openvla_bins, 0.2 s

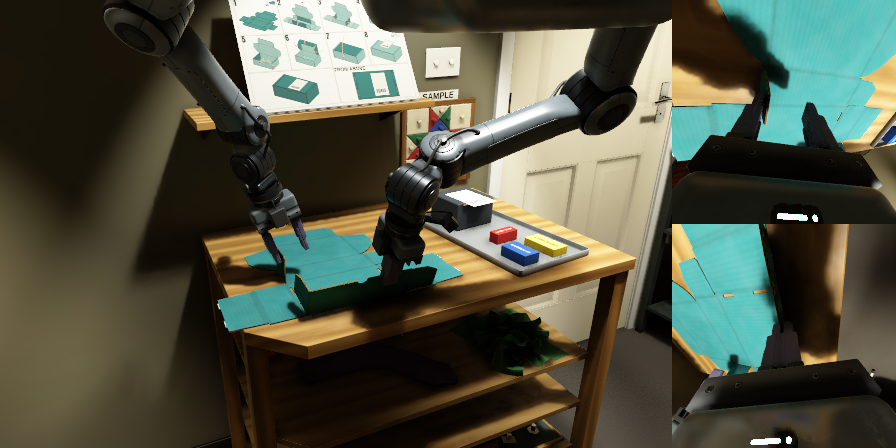R 102 100 958, -12 76 64, 37 64 -68, 2. L -98 55 1067, 30 84 46, 87 -44 22, 55. Base. Camera 1308, -3 -93 -37

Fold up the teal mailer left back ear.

128 128 128 128 128 128 0 143 132 135 124 125 136 149 128 128 128
